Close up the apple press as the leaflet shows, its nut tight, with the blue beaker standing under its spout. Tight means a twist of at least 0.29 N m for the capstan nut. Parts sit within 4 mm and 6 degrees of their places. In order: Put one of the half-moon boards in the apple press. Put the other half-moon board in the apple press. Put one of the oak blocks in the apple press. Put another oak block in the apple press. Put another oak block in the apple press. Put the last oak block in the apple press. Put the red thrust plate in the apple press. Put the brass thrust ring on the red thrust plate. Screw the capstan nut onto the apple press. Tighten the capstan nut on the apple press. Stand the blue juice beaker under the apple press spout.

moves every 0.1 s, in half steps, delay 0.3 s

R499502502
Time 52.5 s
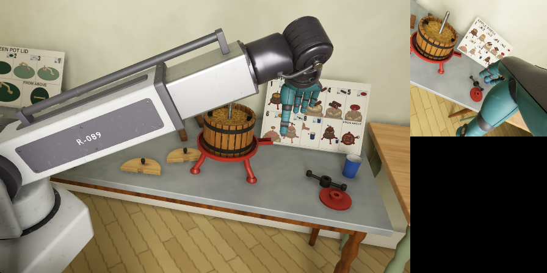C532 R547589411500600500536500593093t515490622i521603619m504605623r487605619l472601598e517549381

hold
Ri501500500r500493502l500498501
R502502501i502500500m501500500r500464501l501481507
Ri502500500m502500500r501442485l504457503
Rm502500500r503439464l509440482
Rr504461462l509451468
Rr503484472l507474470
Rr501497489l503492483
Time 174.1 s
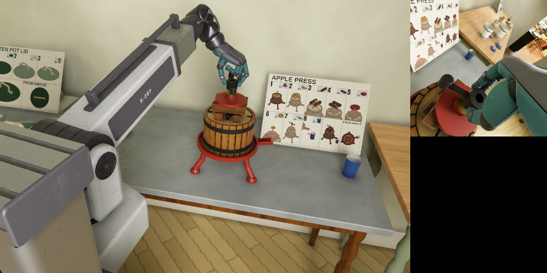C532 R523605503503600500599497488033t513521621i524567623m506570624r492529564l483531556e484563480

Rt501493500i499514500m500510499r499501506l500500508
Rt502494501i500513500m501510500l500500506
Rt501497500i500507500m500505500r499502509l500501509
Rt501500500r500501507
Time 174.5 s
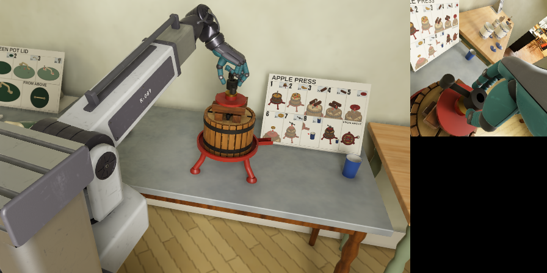C532 R523605503503600500599497488039t513517621i524570623m506573623r492529565l483531557e484563481

R500500500t500502500
R500484500r500501503l500502504
R501468498499498502500l500501502
R498460489501490510500l500501502
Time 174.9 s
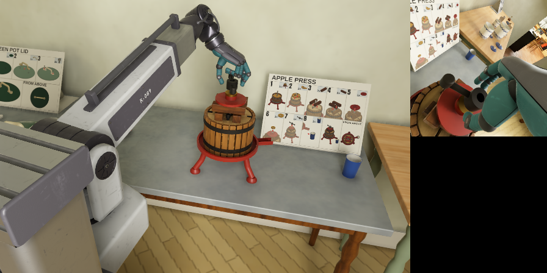C532 R523605503503600500599497488054t515512622i524582623m506581623r491531575l482531566e484563481

R493462477502484520500l500500502
R492470469502480527500
R492480469501478529500
R492484469500478531500
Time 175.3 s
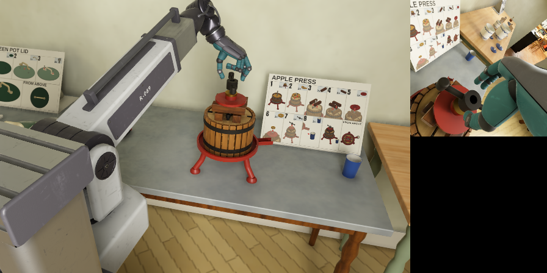C532 R522599502499600500600501491052t514514622i524582623m506581623r491531578l482532569e485557479

R492482469498478532500
R492484469497478531500
R492486471496480526500
R492490479496484521500
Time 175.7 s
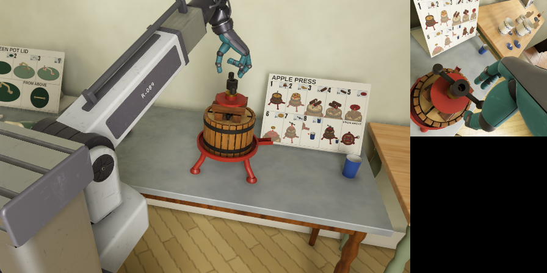C532 R519593495478598498597522507052t514514622i524582623m506581623r491532579l482532571e492549470

R495494485498490515500
R498496492496494510500
hold
R501502498499498502500
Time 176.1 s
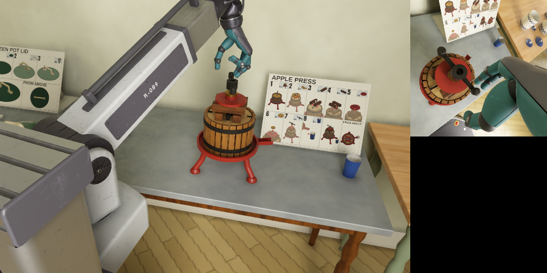C532 R517590488460591491589541520052t514514622i524582623m506581623r491532579l482532571e500544465

hold
hold
hold
Rt505502501i500503500m500501500
